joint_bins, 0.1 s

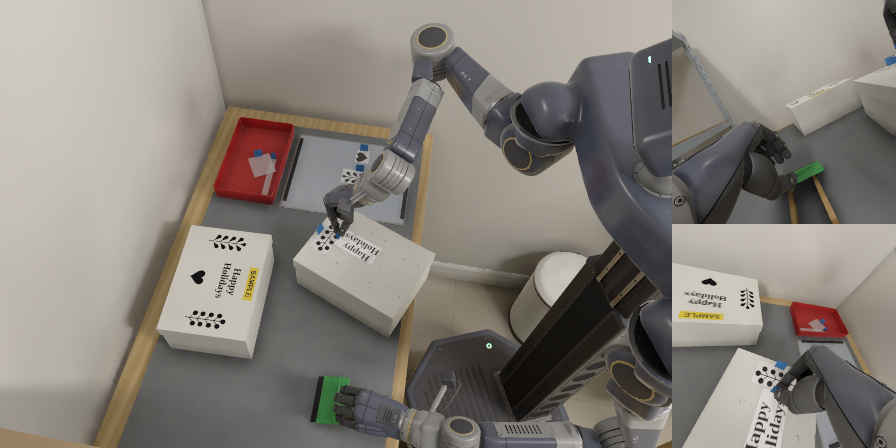R joints 65 87 -103 119 52 -81 119, 436 -266 171, 7 26 -96, 58 -80 -17, 0, tips 15 41 124, 16 52 126, 7 44 64, -10 42 57, -22 41 52. L joints -66 -15 55 99 64 -29 -41, 484 75 82, 40 -45 -80, -77 32 -56, 20, tips 15 -29 125, 21 -64 125, 4 -64 125, -12 -65 122, -27 -67 110. Torso joints 675. Base. Camera 587 380 1209, -12 -53 -84, -98 21 1

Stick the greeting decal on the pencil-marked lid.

125 126 127 127 126 127 130 0 128 128 128 128 128 128 128 128 128 128 128 128 128 128 128 128 128 128 128 128 128 128 52 128 128 128 128 128 128 128 128 128 128 128 128 128 128 128 128 128 128 128
